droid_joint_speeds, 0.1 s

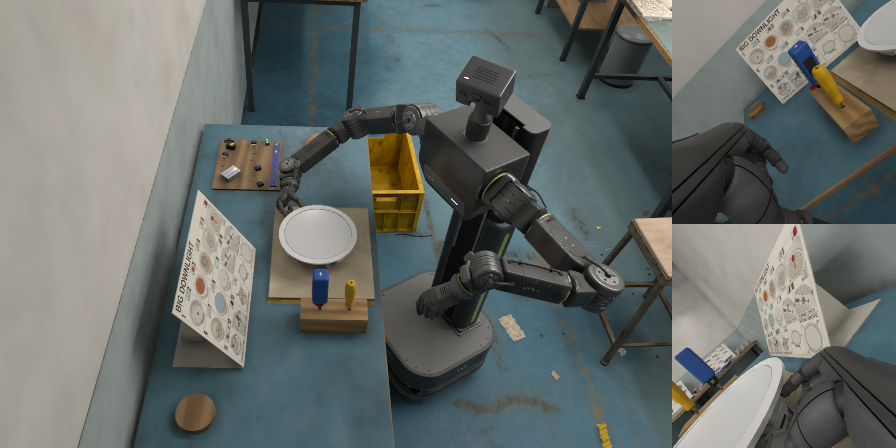R joints 13 58 -30 81 157 -52 -21, 485 -264 62, -12 99 -11, 99 11 -1, 25, tips 12 13 105, 13 66 106, 6 37 62, -8 33 55, -18 33 50. L joints 132 93 -118 127 90 -66 11, 419 327 222, 0 0 -100, -91 42 0, 25, tips 13 -13 105, 13 -65 105, 5 -36 63, -8 -34 55, -18 -33 50. Torso joints 690. Base. Camera 1087 868 1410, -38 -56 -74, -86 51 5

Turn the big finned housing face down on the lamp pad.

[0.00, 0.00, 0.00, 0.00, 0.00, 0.00, 0.00, 0.74, 0.000, 0.024, 0.000, 0.000, -0.030, 0.000, 0.000, 0.000, 0.000, 0.000, 0.000, 0.000, 0.000, 0.000, 0.000, 0.00, 0.00, 0.00, 0.00, 0.00, 0.00, 0.00, 0.68, 0.000, 0.000, 0.000, 0.000, 0.000, 0.000, 0.000, 0.000, 0.000, 0.000, 0.000, 0.000, 0.000, 0.000, 0.000, 0.000, 0.000, 0.000, 0.00]
